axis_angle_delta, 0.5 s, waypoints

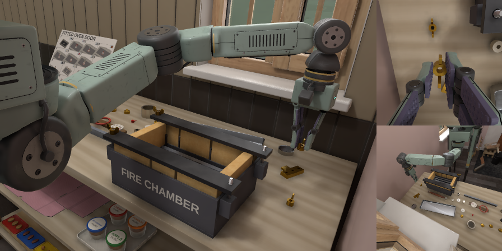R 739 -290 161, -1 0 -100, 5 100 0, 15. Base. Camera 57 -407 463, 76 51 -41, 57 -82 6

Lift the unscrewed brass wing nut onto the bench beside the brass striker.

position: 2.4 -2.6 -11.5; rotation: -0.01 -0.30 0.95 2.5; gripper: 0.0
base: 0.0 0.0 0.0
